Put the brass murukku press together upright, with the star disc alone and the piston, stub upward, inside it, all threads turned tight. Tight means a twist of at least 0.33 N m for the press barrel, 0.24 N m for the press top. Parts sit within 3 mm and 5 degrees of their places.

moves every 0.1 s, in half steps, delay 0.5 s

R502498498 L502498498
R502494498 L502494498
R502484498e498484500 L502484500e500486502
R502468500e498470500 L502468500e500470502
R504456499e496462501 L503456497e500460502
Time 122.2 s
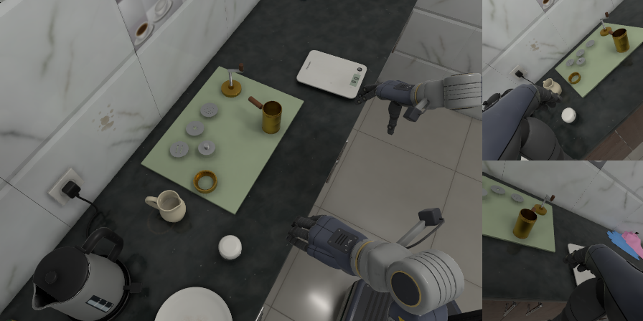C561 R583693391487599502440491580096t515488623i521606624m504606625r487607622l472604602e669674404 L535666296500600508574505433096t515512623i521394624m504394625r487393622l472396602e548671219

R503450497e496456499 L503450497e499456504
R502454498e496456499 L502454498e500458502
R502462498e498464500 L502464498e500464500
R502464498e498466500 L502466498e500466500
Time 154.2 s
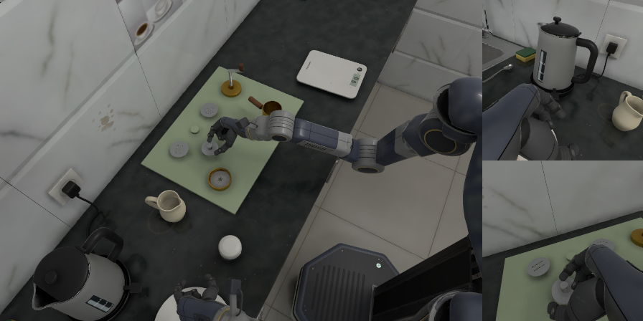C561 R471725391437571469456500590022t515522624i515572626m506544574r490540566l478539559e586725378 L467708286485571569598500521026t515481624i515425625m506456574r490460566l478461560e555723231

hold
R500504498t500501500i500498500
R493518495t500507499i500493499m500500499
R488528492t500503500i500496500m500500501
R486530493500500498500t500508499i500493499m500500499r500500499
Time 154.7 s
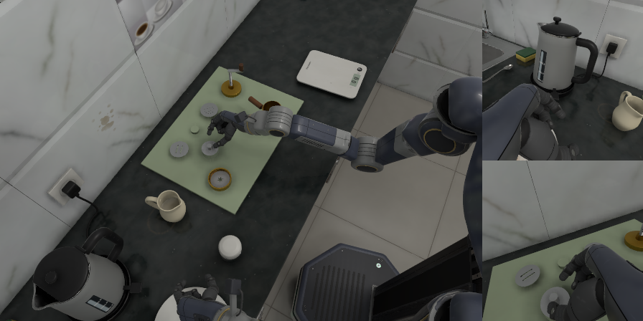C561 R471726396436570470458500591022t515522624i515572626m506544574r490540566l478539559e586725379 L467708286485571569598500521026t515481624i515425625m506456574r490460566l478461560e555723231

R491524496t500499500i500501500m500500501r500500499
R496510499r500500501
R502502498r500500501
Ri499501500
hold
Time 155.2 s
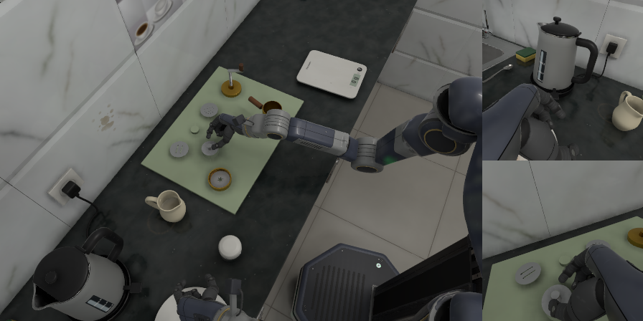C561 R469730395436571470458500591015t515526624i516568625m506544574r490540566l478539559e586725378 L467708286485571569598500521026t515481624i515425625m506456574r490460566l478461560e555723231

Rt500504500i500496500
Ri500496500
Rt500504500i500496500
Rt500503500i500496500
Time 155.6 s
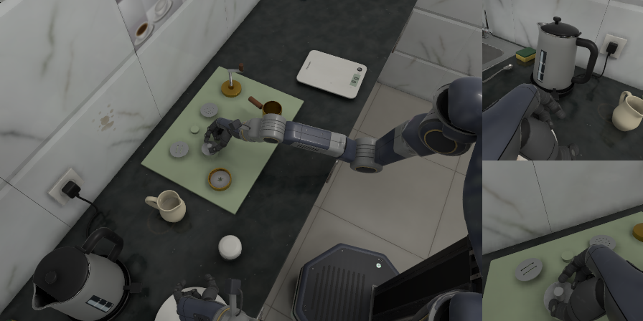C561 R467733394436571470458500591016t515525624i516568625m506544575r490540566l478539559e585725378 L467708286485571569598500521026t515481624i515425625m506456574r490460566l478461560e555723231

Rt500503500i500496500
Rt499503500i500496500
Rt499499500i500496500
Rt500498500i501495500
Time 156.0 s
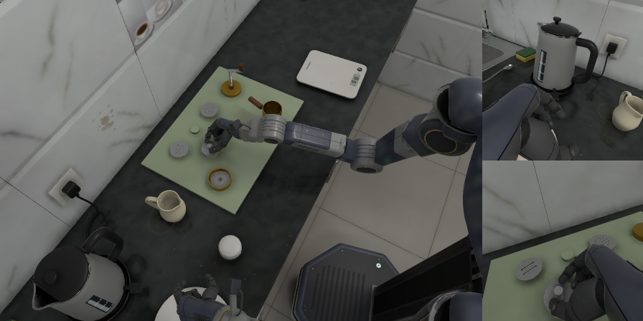C561 R467733394436571470458500591012t515528624i515566625m506544575r490540566l478539559e585725378 L467708286485571569598500521026t515481624i515425625m506456574r490460566l478461560e555723231

Rt501505499i501495499m500500499
Rt501514496i502488495m500500497r500500497l501500498
Rt502522493i503482492
Rm500500497r500500497l501500497
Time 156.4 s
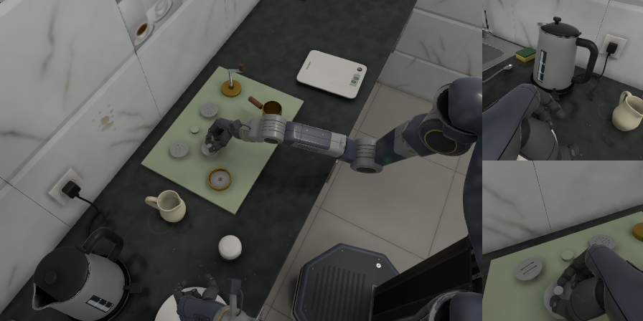C561 R467733394436571470458500591007t515531624i515561625m506544575r490540566l478539559e585725378 L467708286485571569598500521026t515481624i515425625m506456574r490460566l478461560e555723231

Ri503482492m500500497r500500497
Rm500500497r500500497l501500498
Rm500500497r500500497l500500498
hold
Rt502520493m500500497r500501497l500500498
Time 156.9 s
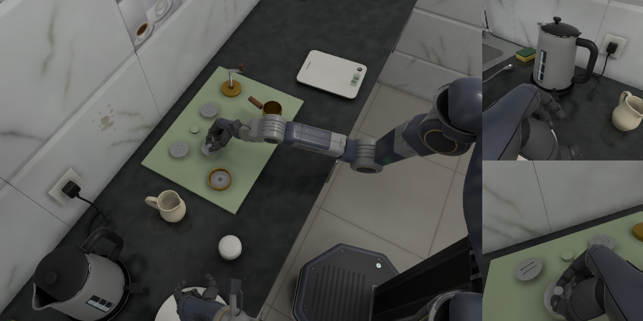C561 R467733394436571470458500591004t515532624i516557625m506544572r490540564l479539558e585725378 L467708286485571569598500521026t515481624i515425625m506456574r490460566l478461560e555723231

hold
R502494500m500500497r500501498l500501498
R505480493500498500500
R509464477500494502500m500500497r499501499l500501499e498496509
R520454444500488502500
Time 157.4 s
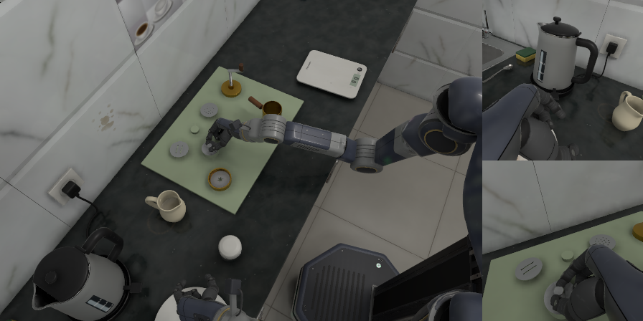C561 R467733394436571470458500591003t515532624i516557625m506544567r490540559l479539554e585725378 L467708286485571569598500521026t515481624i515425625m506456574r490460566l478461560e555723231

R528458416500484500500
R533474400500482500500t503520493m500501499r500501499l500501499
R531492409500482500500
R521510440500488500500
R510518471500494500500
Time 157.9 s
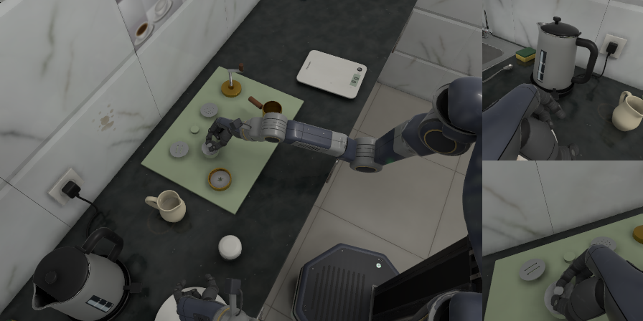C561 R468729392437571469456500590004t514532624i516557625m507544564r490541557l478541552e585725378 L467708286485571569598500521026t515481624i515425625m506456574r490460566l478461560e555723231

R504512491
hold
hold
R504508501
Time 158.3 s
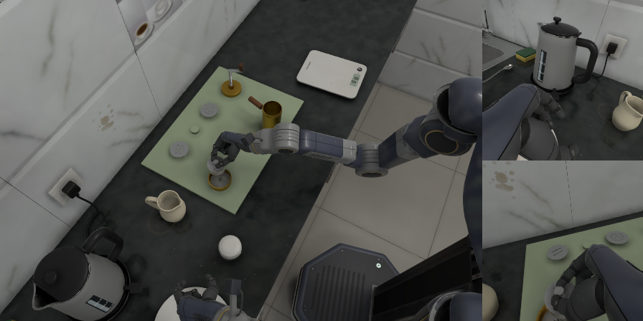C561 R474724372441571462445500584004t514532624i516557625m507545562r490542556l478542551e588727374 L467708286485571569598500521026t515481624i515425625m506456574r490460566l478461560e555723231

R504516499
R502520500
R502516500
R502510502
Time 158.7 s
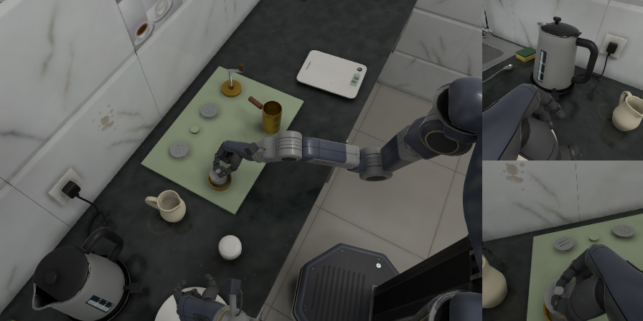C561 R475727368442571460443500582004t514532624i516557625m507545562r490542556l478542551e590728372 L467708286485571569598500521026t515481624i515425625m506456574r490460566l478461560e555723231

R502506502
hold
hold
hold
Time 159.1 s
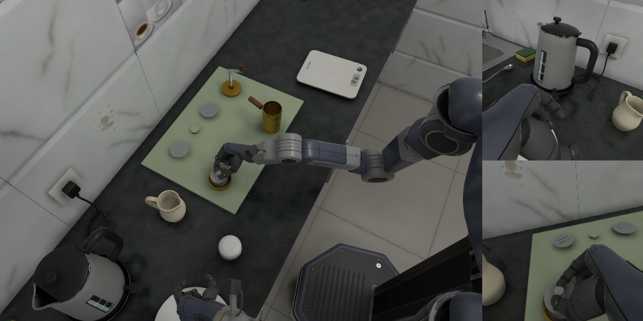C561 R476730368442571460443500582004t514532624i516557625m507545562r490542556l478542551e592728371 L467708286485571569598500521026t515481624i515425625m506456574r490460566l478461560e555723231

hold
hold
R504500499
hold
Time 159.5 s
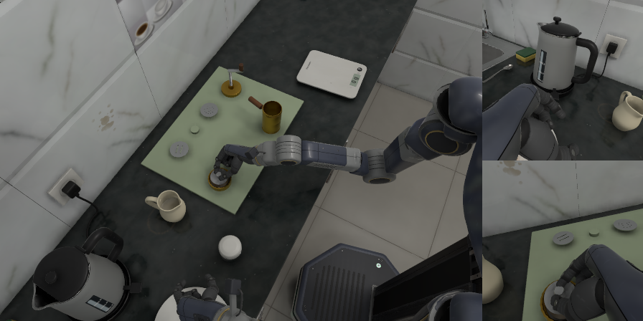C561 R476732368442571460443500582004t515533624i516557625m507545562r490542556l478542551e593729371 L467708286485571569598500521026t515481624i515425625m506456574r490460566l478461560e555723231

hold
R502500500
hold
Rt502515495i502487495r500501500
Rt501505499i501495499r500501500
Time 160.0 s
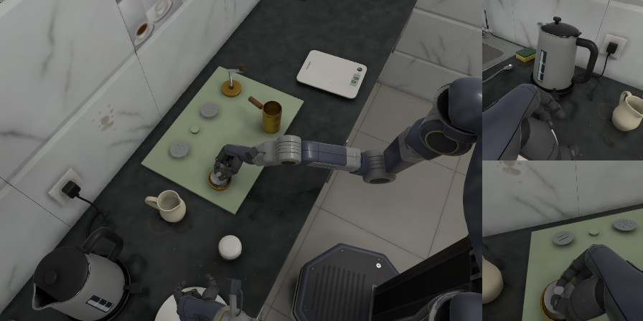C561 R476732368442571460443500582004t515533624i516557625m507545562r490542556l478542551e593729371 L467708286485571569598500521026t515481624i515425625m506456574r490460566l478461560e555723231

Rt500499500i500501500r500499500
Rt500498500i500502500r500499500
R502498502t500497500i500503500
R507486505t500496500i500503500
R517468513t500489500i499513500m500499505r500499504l500499504
R534452531500502500500t500481500i499520500m500499504r500499503l500499503
R551442552500504498500t500476500i499526500m500499507r500499507l501498506
R563440570502506498500t500479500i500522500m500500506l501499503e511500514
R572444582503508495500m500500506r500500504l500500503
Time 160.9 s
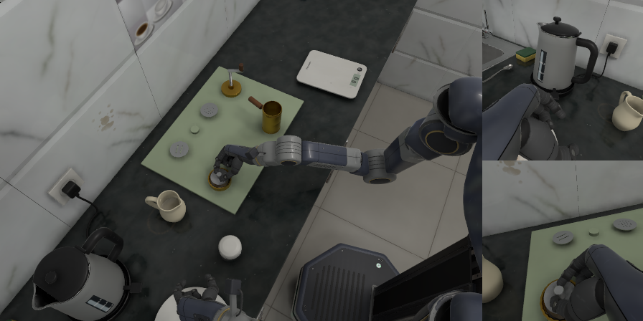C561 R476732368442571460443500582008t515530624i516561625m507545562r490542556l478542551e593729371 L467708286485571569598500521026t515481624i515425625m506456574r490460566l478461560e555723231

R577452587503510495500m500500504r500500502l500500502
R579460589503510495500r500500502
R582470592503510495500
R581478595503510495500l501500501
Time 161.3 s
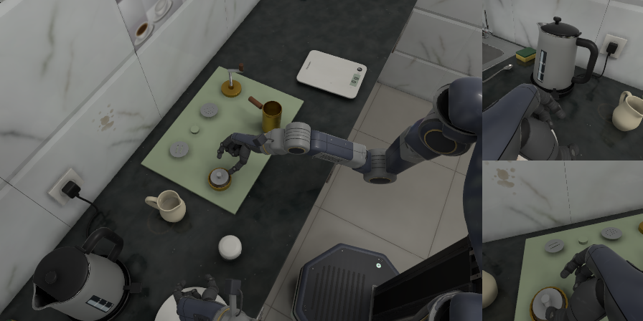C561 R482722375442571461445500583037t515511624i515582626m507544567r490541560l478540555e594729371 L467708286485571569598500521026t515481624i515425625m506456574r490460566l478461560e555723231

R580492591501510496500
R574500584501508496500
R555506563
R534506540
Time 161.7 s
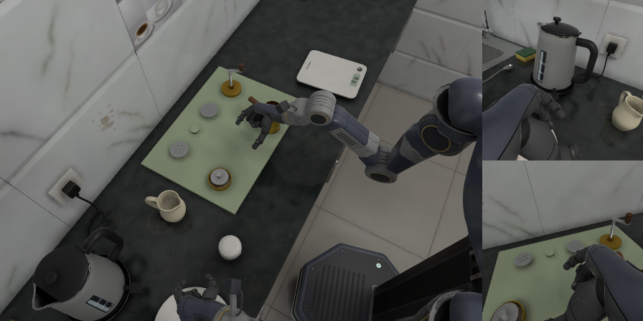C561 R499712394441574467451500587056t515498624i515595625m507544574r490540565l478540558e598729373 L467708286485571569598500521026t515481624i515425625m506456574r490460566l478461560e555723231

R517506519
hold
hold
R502498498
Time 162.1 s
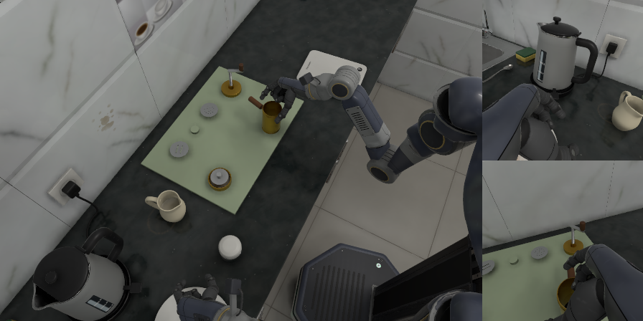C561 R516710414441576472457501590056t515498624i515595625m507544574r490540566l479539559e601729373 L467708286485571569598500521026t515481624i515425625m506456574r490460566l478461560e555723231

hold
hold
R497508497500502500500t500503500i500497500
R490516494t500510501i500491501m500500499r500500499l500500499
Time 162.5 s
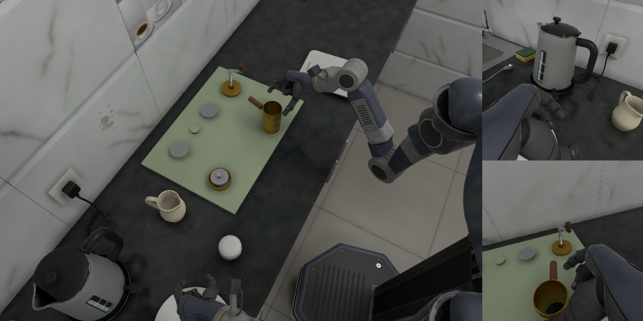C561 R520711420442576472457501591056t515498624i515595625m507544574r490540566l479539559e602729373 L467708286485571569598500521026t515481624i515425625m506456574r490460566l478461560e555723231

R486524491t500504500i500497500m499500500r500499500l500499500
R483530489502500500500t500510500i500491500m500500498r500500498l500500499
R486526493t500498500i500502500m500500501r500500501l500500501
R490518494i500504500
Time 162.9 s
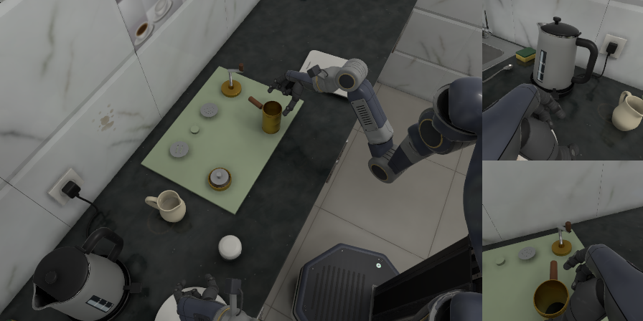C561 R520711419442576473458500591056t515498624i515595625m507544574r490540566l479539559e602729373 L467708286485571569598500521026t515481624i515425625m506456574r490460566l478461560e555723231

hold
hold
hold
hold
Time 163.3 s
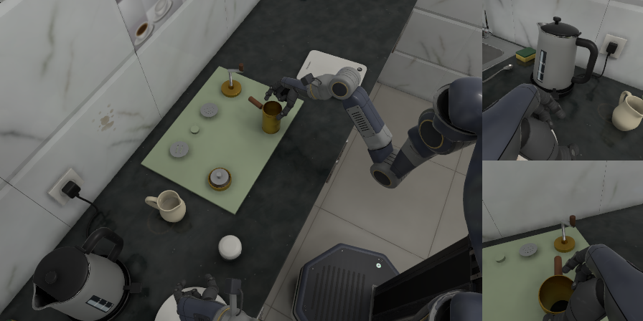C561 R517717418442577473458500591042t515508625i515586626m506544573r490540565l479539559e603730370 L467708286485571569598500521026t515481624i515425625m506456574r490460566l478461560e555723231

hold
Rt500506500i500493500
R502500500500502500500t500510500i500490500
Rt500510500i500490500
R502498500500500502500t500499500i500490500
Rt500500499i500498500
Rt501510499i501492499m500500498r500500497l500500498
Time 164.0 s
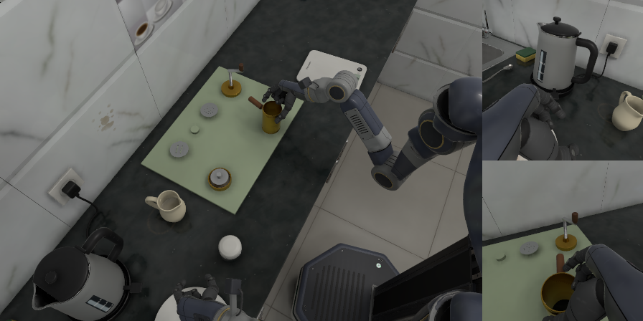C561 R516719417442577473458500591050t515503625i515591626m506544574r490540566l479539560e603730368 L467708286485571569598500521026t515481624i515425625m506456574r490460566l478461560e555723231

Rt501520498i501486498m500500497l501500497
R502498500t501520498i502483497m500500497r500500497
Rt501523497i502479496m500500497r500500497l501501497
Rm500500497r500500497
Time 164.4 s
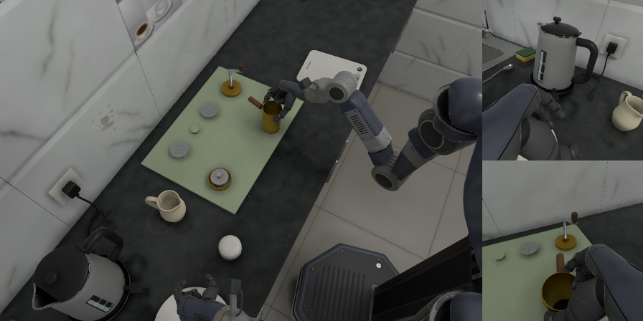C561 R516719417441577474459500591039t515509625i515581626m506544574r490540566l479539560e603730368 L467708286485571569598500521026t515481624i515425625m506456574r490460566l478461560e555723231

Rm500500497r500500497l500500498
Rm500500497r500500497l500500498
hold
Rm500500497r500501497l500501498
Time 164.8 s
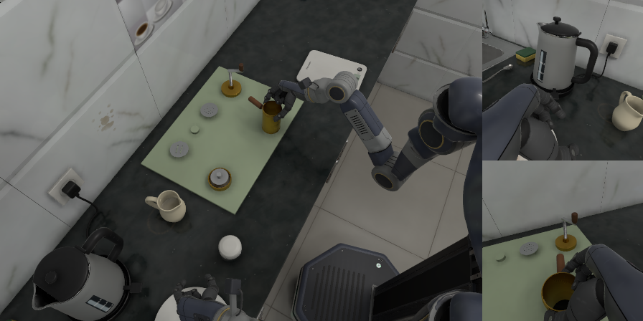C561 R516719417441577474459500591036t515511624i515580625m506544571r490540563l479539557e603730368 L467708286485571569598500521026t515481624i515425625m506456574r490460566l478461560e555723231

hold
Rm500500497l500501498
Rm500501498r499501499
hold
R499490496
R496478491500498500500r500502499
R480466474500494500500e489492531
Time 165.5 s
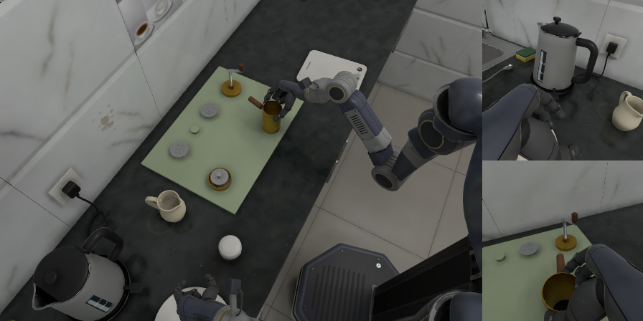C561 R515719417441577474459500591036t515511624i515579625m506544565r490541557l479541552e603730368 L467708286485571569598500521026t515481624i515425625m506456574r490460566l478461560e555723231

R459458448500490500500e480490539
R445458428502488500500e470488540
R434464418502484502500e461486537
R430470415500480502500
R430474415500478500500
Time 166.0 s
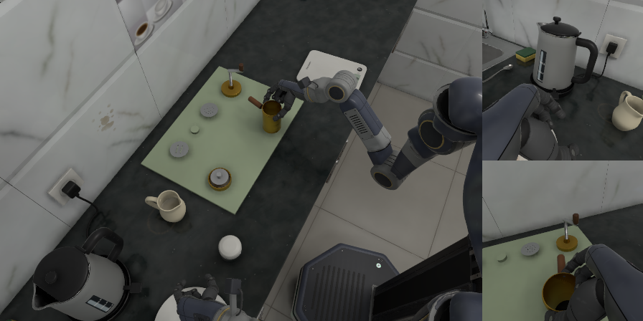C561 R515717416442577473458500591036t514511624i515580625m506545563r490542556l478541551e602730369 L467708286485571569598500521026t515481624i515425625m506456574r490460566l478461560e555723231

R430478415500478500500
R431482413500480502500
R434486415500482502500t503523497
R435492420500484502500e447474510
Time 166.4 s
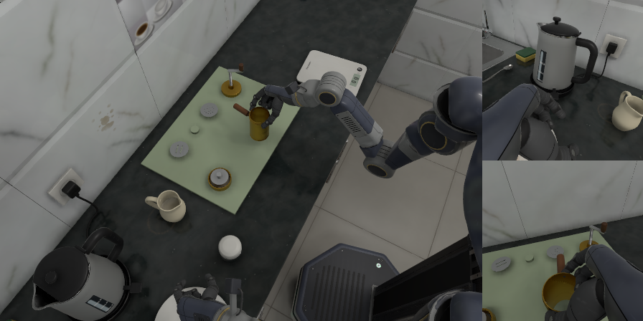C561 R503709402444577468450499587036t514511624i515580625m506545563r490543556l478541551e596727378 L467708286485571569598500521026t515481624i515425625m506456574r490460566l478461560e555723231

R449500436500490502500e460480505
R471508461500494500500
R488510482
R499504494498500502500
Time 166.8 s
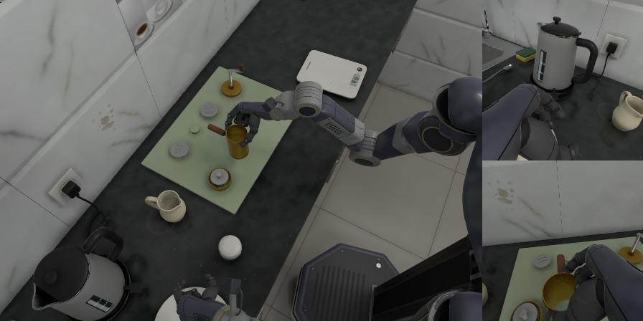C561 R487705383451577460437500577036t514511624i515580625m506545563r490543556l478541551e584723383 L467708286485571569598500521026t515481624i515425625m506456574r490460566l478461560e555723231

hold
hold
hold
R502506502
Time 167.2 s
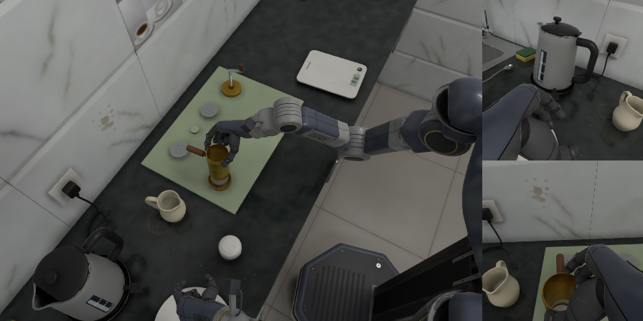C561 R475706368455577456430500571036t515511624i515580625m506545563r490543556l478541551e576719384 L467708286485571569598500521026t515481624i515425625m506456574r490460566l478461560e555723231

R502514502
R502514500
R502508500
R504504499
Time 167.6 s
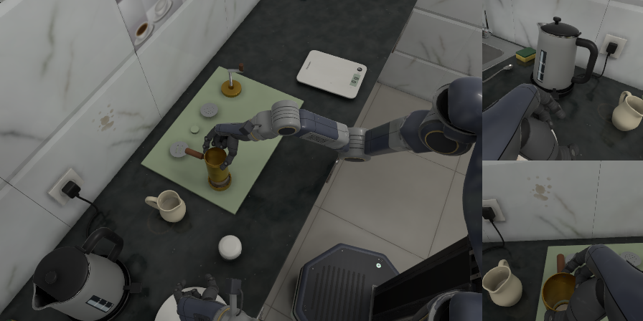C561 R474707367454577455430500571036t515511624i515580625m506545563r490543556l478541551e576719383 L467708286485571569598500521026t515481624i515425625m506456574r490460566l478461560e555723231

hold
hold
hold
R502498500
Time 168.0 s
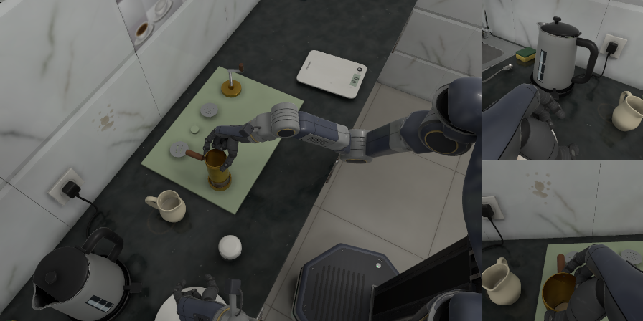C561 R474710368454577455430500571036t515511624i515580625m506545563r490543556l478541551e577720383 L467708286485571569598500521026t515481624i515425625m506456574r490460566l478461560e555723231

R502502500
R504506499
R504506499
R504506499
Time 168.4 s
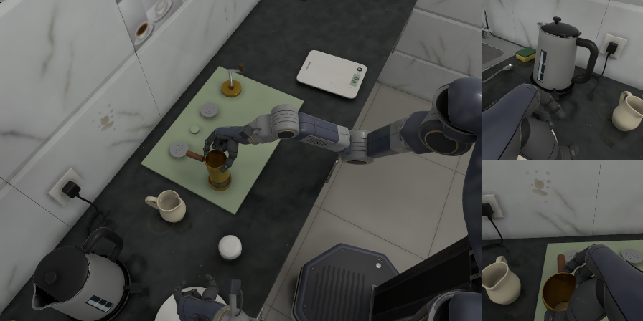C561 R474711367454577455430500571036t515511624i515580625m506545563r490543556l478541551e578721382 L467708286485571569598500521026t515481624i515425625m506456574r490460566l478461560e555723231

R502510500
R502512500
R504508499
R504506499
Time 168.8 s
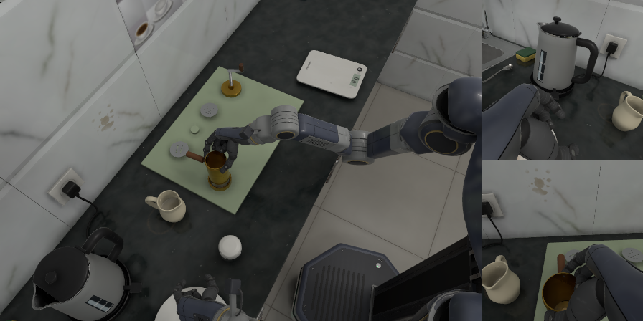C561 R474712367454577455430500571036t515511624i515580625m506545563r490543556l478541551e579721382 L467708286485571569598500521026t515481624i515425625m506456574r490460566l478461560e555723231

R504504499
R504502499
hold
hold
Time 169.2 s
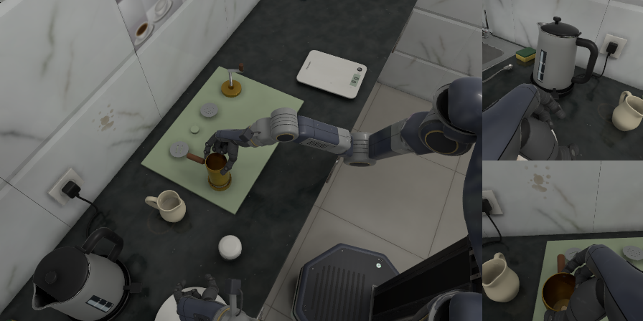C561 R474714367454577455430500571036t516511624i515580625m506545563r490543556l478541551e580722381 L467708286485571569598500521026t515481624i515425625m506456574r490460566l478461560e555723231

R504496501500510500500
R504498499500524500500
R503498497500544500500
R505498495500562500500
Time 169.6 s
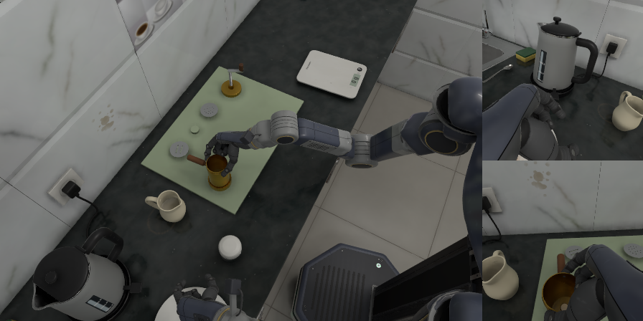C561 R474716367454577455430500571036t515511624i515579625m506545563r490543556l478541551e581723380 L467708286485571569598500521026t515481624i515425625m506456574r490460566l478461560e555723231

R505500495500574500500e450484477
R505498495500580500500
R503498495502580500500
R503498493502572500500
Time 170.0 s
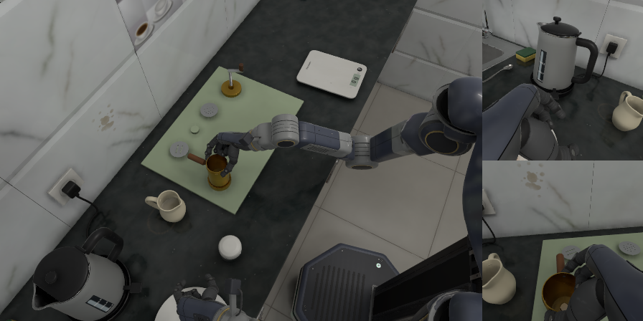C561 R474716367450577459437500577036t515511624i515580625m506545563r490543556l478541551e581723379 L467708286485571569598500521026t515481624i515425625m506456574r490460566l478461560e555723231

R503496495500552500500
R502496498500532500500
R502496502500516500500
R504496501
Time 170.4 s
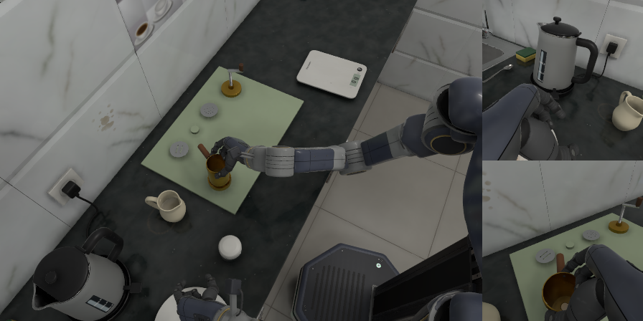C561 R474716367436576490484500599036t515511624i515580625m506545563r490543556l478541551e571720373 L467708286485571569598500521026t515481624i515425625m506456574r490460566l478461560e555723231

hold
hold
R502500502t502511499i501489499
Rt499500500i500499500
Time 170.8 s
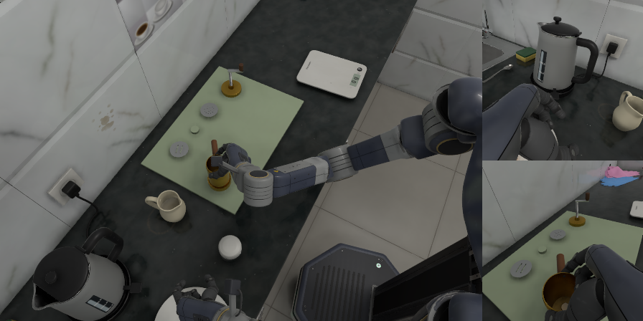C561 R474716367437576516525500597036t514512624i515580625m506545563r490543556l478541551e560714366 L467708286485571569598500521026t515481624i515425625m506456574r490460566l478461560e555723231

Rt500499500i500502500
R502496502t500498500i500503500
R502482502500500498500t500497500i500503500
R495466505501494496500t500493500i500507500m500499503r500499502l500499501
R467462518510476488500t501486500i500515500m500499506r500496503l501497503
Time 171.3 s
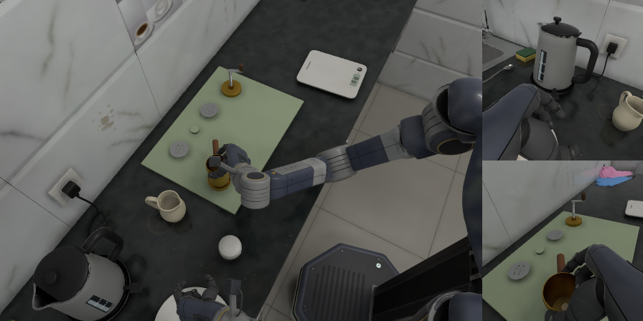C561 R474716367438576518527500596037t515511624i515580625m506545563r490543556l478541551e559714365 L467708286485571569598500521026t515481624i515425625m506456574r490460566l478461560e555723231

R436464533519454477500t501482498i500517499m500500506r500499505l500498505e472464539
R416474546534430468500t501487498i501513498m500500506r500499503e480464558
R410486557546414467500i500507499m500500505r500501505l500500502e495472569
R429506567552416474500i500504499l501500502
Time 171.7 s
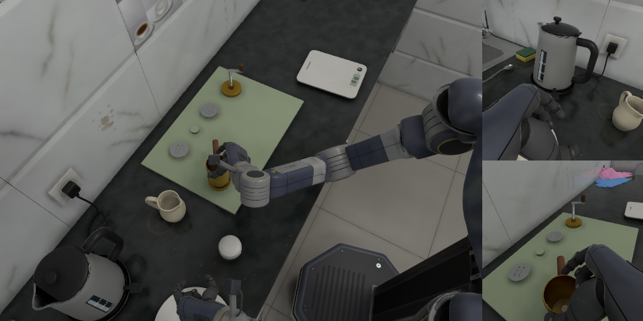C561 R474713368438577517526499597043t514507624i515584625m506545563r490543556l478541551e558713365 L467708286485571569598500521026t515481624i515425625m506456574r490460566l478461560e555723231

R457522573550426485500t500499500m500500502
R496532564536446494500r500500502l501500502
R532534552520468500500l500500502
R569522542511484502500r500499501
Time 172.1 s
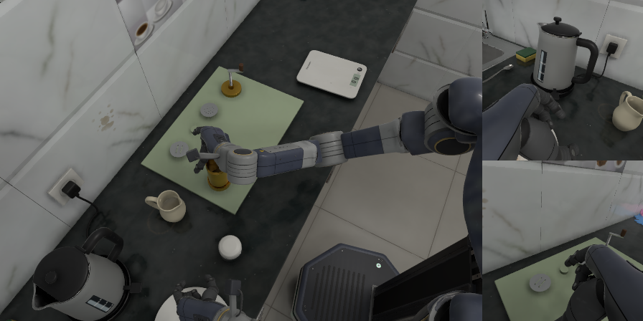C561 R459707375449585510483479596070t515489623i515603624m506544571r490541561l478539556e553706373 L467708286485571569598500521026t515481624i515425625m506456574r490460566l478461560e555723231

R597508531r500499501l500500501e589548511
R611502502e588550490
R613502466e581550467
R592502428e557540454
